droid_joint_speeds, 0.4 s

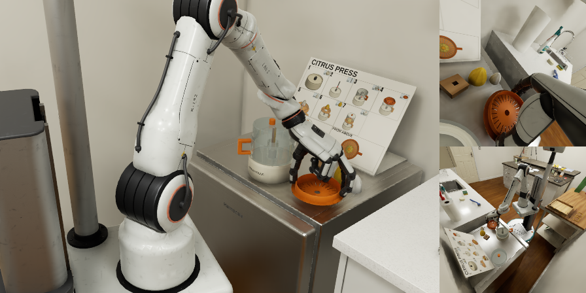R joints -34 20 113 -66 59 97, 576 193 52, 0 0 -100, 71 -71 0, 119, tips 21 -1 177, 34 139 178, 9 140 178, -14 58 83, -30 58 76. Torso joints 505. Base. Camera -122 -727 706, 35 83 -44, 92 -38 2

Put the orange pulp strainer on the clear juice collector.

[-0.05, -0.29, -0.19, 0.11, 0.45, -0.53, 0.23, 0.000, 0.000, 0.000, 0.000, -0.003, 0.000, 0.000, 0.000, 0.000, 0.001, 0.002, -0.007, -0.001, 0.002, -0.006, 0.000, 0.000, 0.000, 0.000]
